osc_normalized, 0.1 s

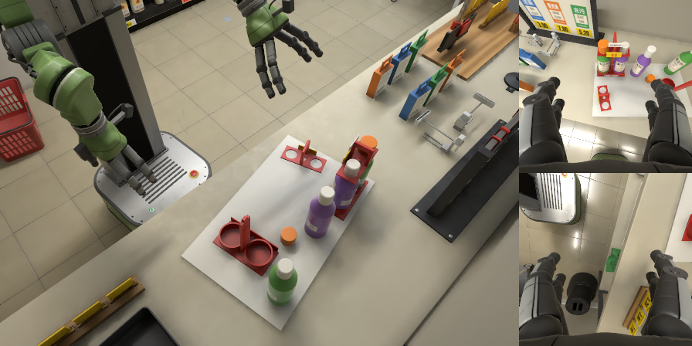R 452 -256 137, 5 7 -100, 99 13 6, 126, tips 18 -74 147, 18 74 147, -18 74 147, -18 -74 147. L 634 120 283, 71 6 -70, 8 -100 0, 126, tips 18 74 147, 18 -74 147, -18 -74 147, -18 74 147. Base. Camera 979 -416 806, -36 44 -82, 76 65 2

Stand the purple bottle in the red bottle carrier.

[-0.005, 0.007, 0.004, 0.000, 0.000, 0.000, -1.00, 0.000, 0.000, 0.000, 0.000, 0.000, 0.000, 0.000, 0.000, 0.000, 0.000, 0.000, 0.000, -0.006, 0.007, 0.002, 0.000, 0.000, 0.000, -1.00, 0.000, 0.000, 0.000, 0.000, 0.000, 0.000, 0.000, 0.000, 0.000, 0.000, 0.000, 0.000, 0.021, -0.016, 0.000]
